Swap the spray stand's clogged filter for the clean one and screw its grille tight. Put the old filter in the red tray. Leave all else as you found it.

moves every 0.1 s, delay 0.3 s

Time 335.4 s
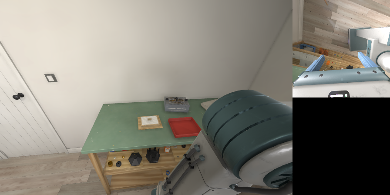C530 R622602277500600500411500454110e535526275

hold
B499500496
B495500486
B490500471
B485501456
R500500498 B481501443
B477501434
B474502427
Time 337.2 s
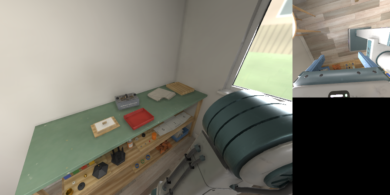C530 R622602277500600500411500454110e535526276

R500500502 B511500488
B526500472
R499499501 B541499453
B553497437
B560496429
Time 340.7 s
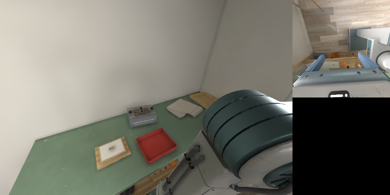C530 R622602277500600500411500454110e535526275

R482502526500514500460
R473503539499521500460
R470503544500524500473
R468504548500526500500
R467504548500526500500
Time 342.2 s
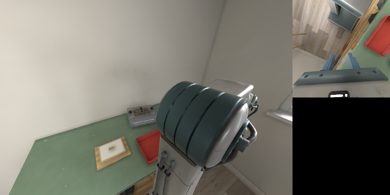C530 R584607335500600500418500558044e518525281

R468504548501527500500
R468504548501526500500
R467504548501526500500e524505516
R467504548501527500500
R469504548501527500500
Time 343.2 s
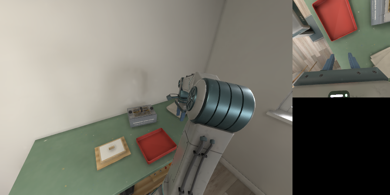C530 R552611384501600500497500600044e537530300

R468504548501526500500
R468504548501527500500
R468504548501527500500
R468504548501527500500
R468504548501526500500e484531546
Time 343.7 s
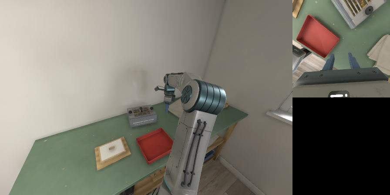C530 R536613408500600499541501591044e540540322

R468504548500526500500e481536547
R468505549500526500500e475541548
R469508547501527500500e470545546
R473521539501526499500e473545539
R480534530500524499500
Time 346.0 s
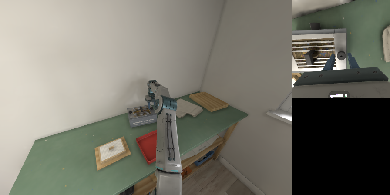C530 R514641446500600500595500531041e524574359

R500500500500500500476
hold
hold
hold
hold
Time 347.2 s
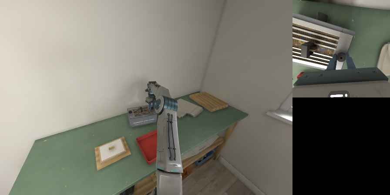C530 R515641446500600500556500583028e527574359

R500499500500436501500e510505502
R500499500500435500500
R500499500500435500500
R500499500500436500500e508507502
R500499500500436500500
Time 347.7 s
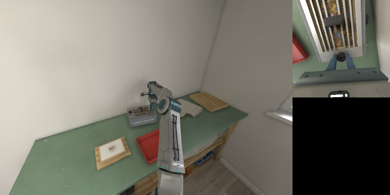C530 R515641446500600500450500587028e531577360

R500499500500435500500
R500499500500435500500
R499499500500436500500e507507502
R499499500500436500500
R499499500500435500500
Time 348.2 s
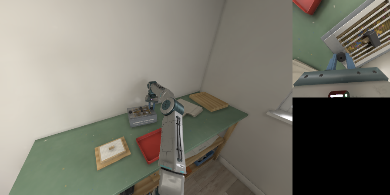C530 R515641446500600500400500493028e534579361

R500498500500435500500
R500498500500436500500e505507502
R500498500500436500500
R499498500500436500500
R499498500500435500500
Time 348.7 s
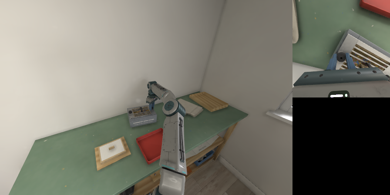C530 R515641446500600500463500407028e537582361

R499498500500435500500e505508502
R499498500500435500500
R499498500500436501500
R500498500500436500500
R500498500500440500500
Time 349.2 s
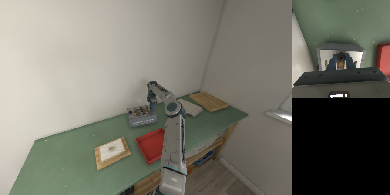C530 R515641446500600500559500419028e540586362

R500498500500460500500
R499498500500483500500
hold
hold
R499498500500500500510
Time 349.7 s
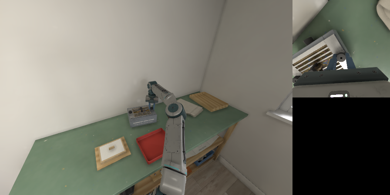C530 R515641446500600500599500486028e540587363

hold
hold
hold
R500501500500505500500
R500501499500525500500e502501500
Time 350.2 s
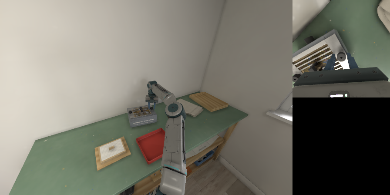C530 R515641446500600500599500487038e540587363

R500501499500548500500
R501501500500562500500
R500500500500564500500
R500499500500564500500e497496499
R500499500500564500500
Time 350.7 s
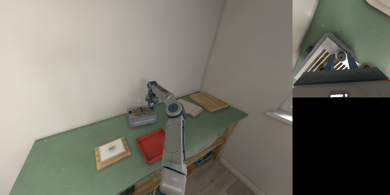C530 R515641446500600500577500437038e540586362

R501500500500565500500
R500500500500565500500
R500499499500565500500e496495499
R500499500499564500500
R500500500499564500500
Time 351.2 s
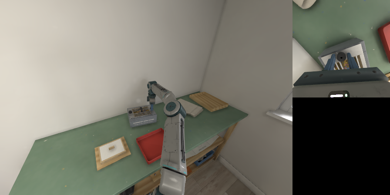C530 R515641446500600500477500403038e538583362

R499500500500564500500
R500500499500565500500e497493498
R500499500500565500500
R500500500500564500500
R500500500500564500500
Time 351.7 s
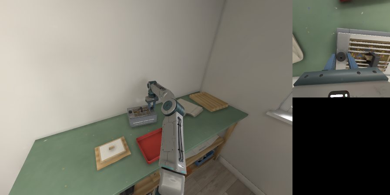C530 R515641446500600500400500490038e535580361

R500499499500564500500e496496498
R500500500500565500500
R500500500500564500500
R500499500500564500500
R500500500500564500500
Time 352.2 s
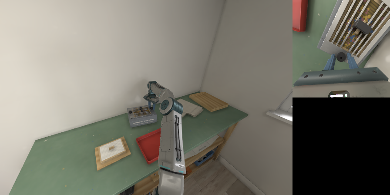C530 R515641446500600500448500585038e532578360

R500500500500565500500e494496499
R500500500500565500500
R500499500500561500500
R499500500500546500500
R500500500500528500479
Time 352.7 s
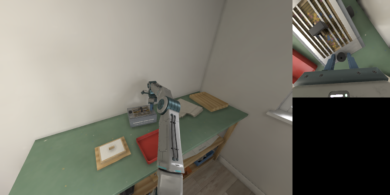C530 R515641446500600500544500590038e528575360

R501500500500512500500
R500500499
hold
R500500499500496500500
R500500499500476500500
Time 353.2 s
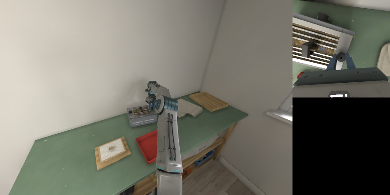C530 R515641446500600500580500560027e526574359

R500500499500455500500e509504502
R500500499500442500500
R500500499500439500500
R500500500500438500500
R500500500500439500500
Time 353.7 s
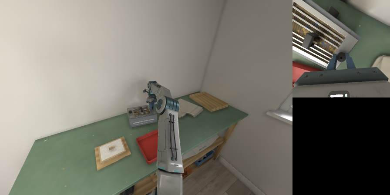C530 R514641446500600500531500595027e528575360

R500500500500439500500e510506501
R500499500500439500500
R500499500500439501500
R500499500500440501500
R500499500500439501500
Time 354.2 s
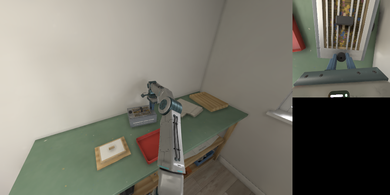C530 R514641446500600500432500573027e532578360

R500499500501439500500e509505501
R500499500501439501500
R499499501500440501500
R499499501500439500500
R499499500500439501500
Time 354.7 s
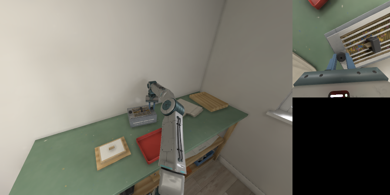C530 R515641446500600500401500487027e535580361

R499499500500439501500e507507501
R499499500500440501500
R499499500500439501500
R499499500500439501500
R499499500500439501500e505507502
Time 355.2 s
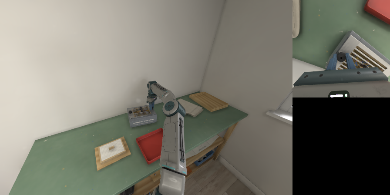C530 R515641446501600500472500404027e538583362

R499499500500439501500
R499499500500439501500
R499499500500440500500
R499499500500440500500e503508502
R499499500500443500500
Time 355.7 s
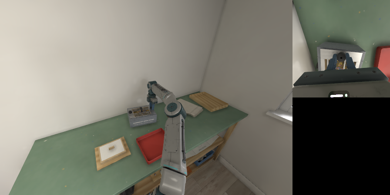C530 R515641446500600500571500429027e539586362

R499499500500462500500
hold
R500499500500497500500
hold
hold
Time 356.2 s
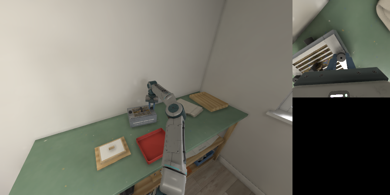C530 R515641446500600500599500486027e540588363

R499499499500500500511
hold
hold
hold
R501501500500514500500
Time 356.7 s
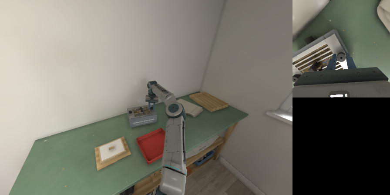C530 R514641446500600500599500486038e541588363

R500500500500538500500
R500500500500556500500
R500500500500563500500e497496499
R500500500500564500500
R500500500500565500500
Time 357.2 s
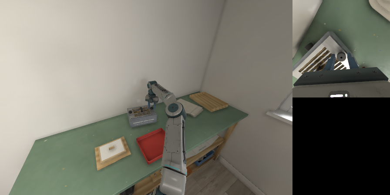C530 R514641446500600500584500446038e540586362

R500499500500565500500
R500500500500564500500e497496499
R500500500500564500500
R500500500499564500500
R500500500500565500500
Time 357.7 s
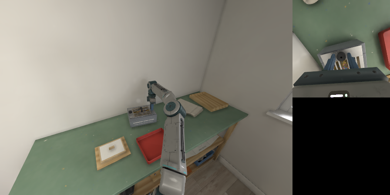C530 R514640446500600500477500403038e538583362

R500500500500565500500e497495499
R501500499500565500500
R500500500500564500500
R499500500500564500500
R499499499500564500500e494495499
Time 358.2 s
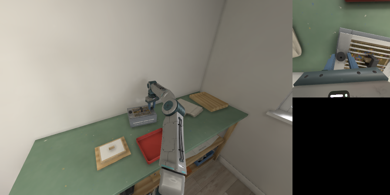C530 R515641446500600500402500479038e536581361

R501499500500565500500
R500500500500564500500
R500500500500564500500
R500500499500564500500e495496499
R501500500500565500500
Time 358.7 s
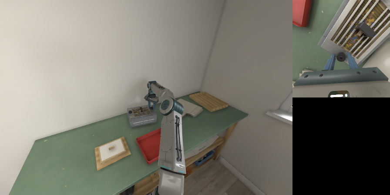C530 R514641446500600500438500579038e532578360

R500501500500565500500
R499500500500564500500
R500499500500564500500e493496499
R500499500500554500500
R500500500500537500500
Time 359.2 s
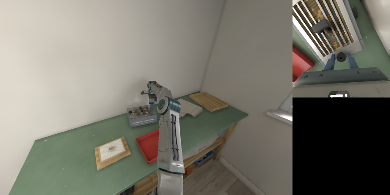C530 R514641446500600500544500590038e528575360

R500500500500519500479
R500500500
hold
R500500500500500500500
R500500500500488500500
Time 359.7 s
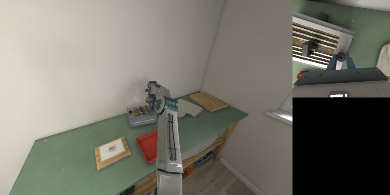C530 R515641446500600500580500560027e526574360

R500500500500465500500
R500500500500447500500e508504501
R500500500500440500500
R500500500500439500500
R500500500500439501500
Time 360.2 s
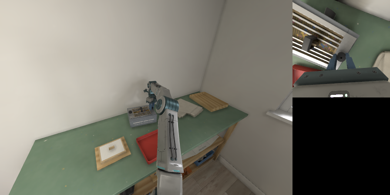C530 R515641446500600500549500587027e528575360

R500500500500439501500e510505501
R499500500500439501500
R499500500500440501500
R499500500500440500500
R500500500500439501500e508506501
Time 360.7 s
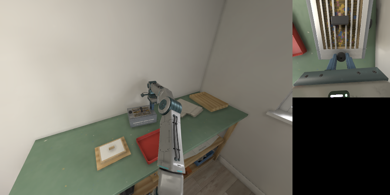C530 R515641446500600500448500586027e531578360

R500500500500439501500
R500500500500439501500
R499500500501439501500e507505501
R499500500501439501500
R499500500500439501500
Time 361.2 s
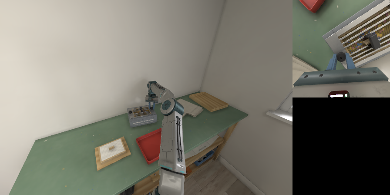C530 R515641446500600499401500487027e534580361

R499500500500439500500e506507502
R499500500500440500500
R499500500500440501500
R499500500500439501500
R499500500500439500500e505507502
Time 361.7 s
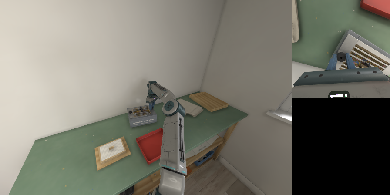C530 R515641446500600500462500407027e537583362

R499500500500439500500
R499500500500439501500
R500500500500439501500
R500500500500439500500e504507502
R500500500500439500500
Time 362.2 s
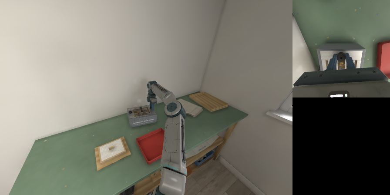C530 R515641446500600500563500422027e539585362

R499500500500452500500
R499500500500475500500
hold
R499500500500499500500
hold
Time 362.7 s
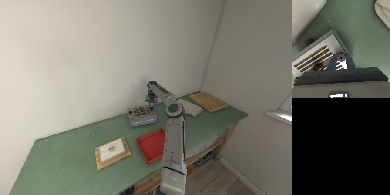C530 R515641446500600500599500486027e540588363

hold
R499500500500500500511
hold
R500500500
hold
R501500500500504500500
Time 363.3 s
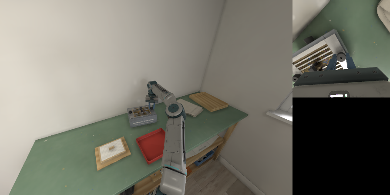C530 R514641446500600500599500486038e540588363

R500500500500525500500
R500499500500548500500e498497499
R500499500500562500500
R500500499500564500500
R500500500500564500500e497495499
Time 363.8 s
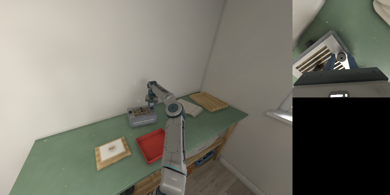C530 R514641446500600500590500456038e540587363

R500500500500564500500
R501501500500565500500
R501500500500565500500
R500499499500565500500e497495499
R499500500499564500500
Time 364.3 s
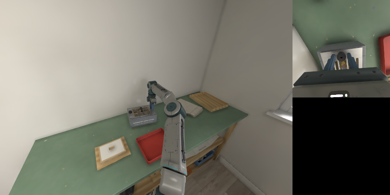C530 R515641446500600500499500400038e538584362

R500501500499564500500
R500500500500564500500
R500499499500565500500e497494498
R500499500500565500500
R500501500500564500500
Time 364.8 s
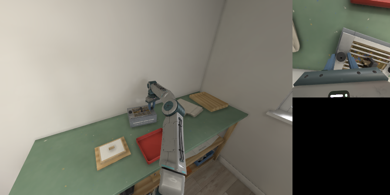C530 R515641446500600500410500457038e536581361

R500500500500564500500
R500499499500564500500e495495499
R500500500500565500500
R500500500500565500500
R500499500500564500500
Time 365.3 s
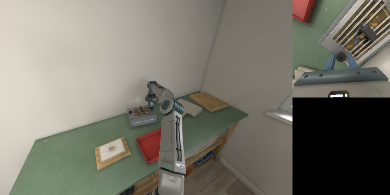C530 R515641446500600500430500571038e533578361

R500500500500564500500e493497499
R500501500500564500500
R500500500500565500500
R500499500500561500500
R499499500500546500500
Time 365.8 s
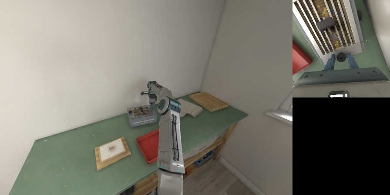C530 R515641446500600500523500597038e529576360

R500500500500528500479e499499500
R500500500500512500500
hold
hold
R500500499500496500500
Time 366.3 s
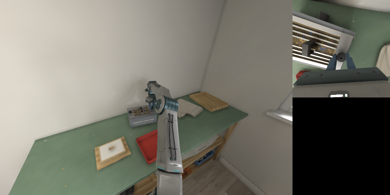C530 R515640446500600500580500560027e526575360

R500500499500476500500
R500500499500455500500
R500500499500442500500
R500500499500439500500e509505502
R500500500500438500500
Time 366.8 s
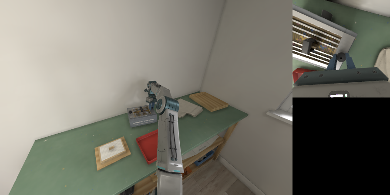C530 R515640446500600500559500581027e527575360

R500500500500439500500
R500500500500439500500
R500500500500439500500e509505501
R500500500500439500500
R500500500500440501500
